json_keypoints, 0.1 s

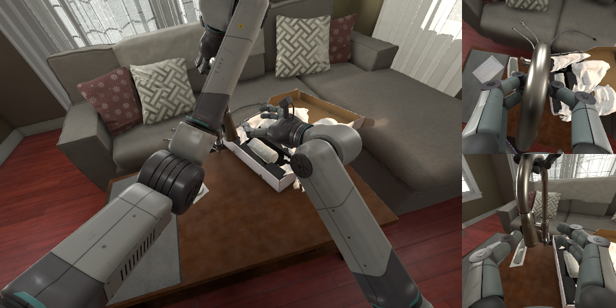R 740 184 884, 52 84 -18, 85 -53 0, 55, tips 0 -36 145, 12 35 146, -12 35 146. L 845 337 971, 40 41 -82, 72 -69 0, 0, tips 0 4 129, 12 -7 135, -12 -3 130. Head 22 24. Camera 289 37 1221, 63 34 -70, 35 -93 -14
{"right": {"points": [678.3, 83.5, 905.7, 708.7, 203.7, 884.6, 772.3, 164.2, 884.4], "thumb": [0.0, -36.5, 145.3], "index": [11.5, 35.5, 146.2], "middle": [-11.5, 35.5, 146.2]}, "left": {"points": [797.4, 287.7, 1069.3, 852.0, 330.0, 970.7, 837.6, 343.9, 970.6], "thumb": [0.0, 3.9, 128.7], "index": [11.5, -7.0, 134.6], "middle": [-11.5, -3.1, 130.4]}, "head": [0.383, 0.427]}

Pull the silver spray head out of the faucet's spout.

{"right": {"points": [677.6, 83.1, 906.4, 708.0, 203.2, 885.3, 771.4, 164.0, 885.2], "thumb": [0.0, -35.9, 145.2], "index": [11.5, 35.6, 146.1], "middle": [-11.5, 35.6, 146.1]}, "left": {"points": [795.8, 285.8, 1073.5, 850.7, 328.4, 975.1, 836.0, 342.5, 975.1], "thumb": [0.0, 0.8, 126.6], "index": [11.5, -1.4, 129.2], "middle": [-11.5, -0.6, 128.4]}}
